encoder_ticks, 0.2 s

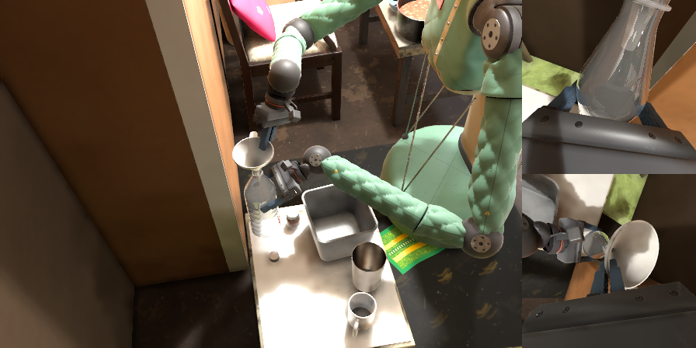R joints 60 4 -62 99 42 -93 128, 735 269 805, 38 32 -87, 69 53 49, 6. L joints 10 36 -28 116 -15 -62 -123, 773 301 614, 90 18 -40, 20 -98 0, 91. Torso joints 491. Camera 754 1245 1866, 0 -64 -77, -99 12 -10
2731,2091,1337,3179,2525,993,3506,6,2165,2461,1730,3373,1881,1348,650,91,491

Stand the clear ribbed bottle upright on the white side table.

2731,2095,1329,3179,2526,1002,3509,6,2165,2461,1730,3373,1881,1348,651,89,491
